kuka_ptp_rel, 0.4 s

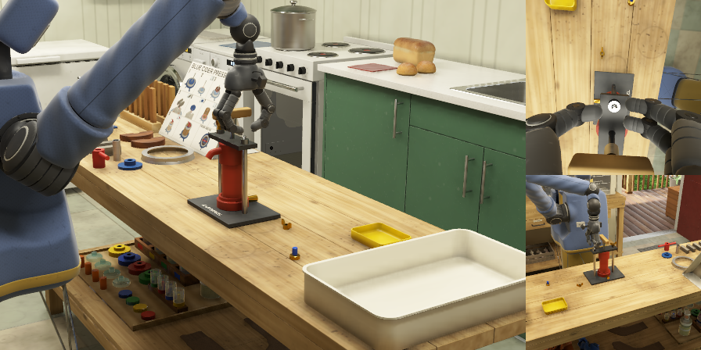R joints 143 28 -119 116 -70 40 -11, 630 -106 240, 0 -1 -100, -100 -6 0, 32, tips 0 -28 159, 15 26 160, -15 26 160. Torso joints 446. Camera -332 -1966 742, 46 84 -28, 88 -48 0

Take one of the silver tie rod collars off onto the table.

PTP_REL {A1 -2.06, A2 0.12, A3 0.40, A4 1.70, A5 1.11, A6 -2.55, A7 2.14}
GRIP(31.7)
